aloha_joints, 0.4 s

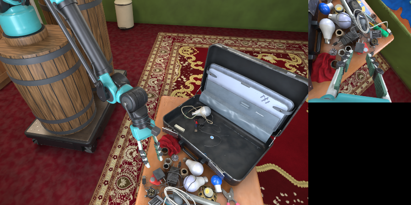R joints -63 76 150 -11 63 -156, 635 691 83, 36 32 -88, 66 -75 0, 44. Camera 1020 780 761, -71 -15 -69, -18 98 -2
[-1.098, 1.319, 2.617, -0.199, 1.107, -2.714, 0.38]

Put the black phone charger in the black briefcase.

[-1.089, 1.414, 2.589, -0.195, 1.105, -2.724, 0.38]
